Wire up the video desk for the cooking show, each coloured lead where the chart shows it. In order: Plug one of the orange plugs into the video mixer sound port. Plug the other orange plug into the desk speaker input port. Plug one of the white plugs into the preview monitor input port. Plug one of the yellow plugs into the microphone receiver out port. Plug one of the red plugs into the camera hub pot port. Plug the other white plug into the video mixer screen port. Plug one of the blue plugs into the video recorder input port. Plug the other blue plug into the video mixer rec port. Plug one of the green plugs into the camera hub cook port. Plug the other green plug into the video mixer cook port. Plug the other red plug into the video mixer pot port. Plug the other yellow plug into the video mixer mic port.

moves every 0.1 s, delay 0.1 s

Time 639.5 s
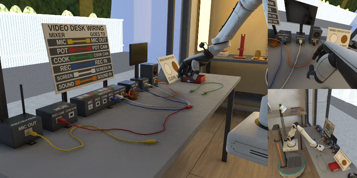C514 R576575584467593483448497585013t524543654i525591656m509562605r486557594l470556585e627462484

R531500534497488501500
R529502532498489501500
R527504529498490501500
R523510523498491501500
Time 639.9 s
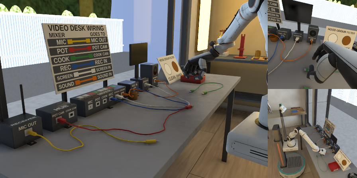C514 R590575598470592473432499573013t524543654i525591656m509562605r486557594l470556585e633475502

R518516518499492501500
R509519510500495501500
R502519502
R498512497
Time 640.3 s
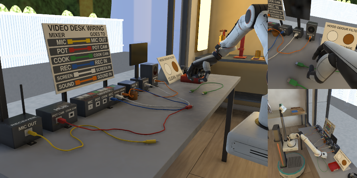C514 R598581607473591467424500565013t524543654i525591656m509562605r486557594l470556585e637489514

hold
hold
R500499499
hold
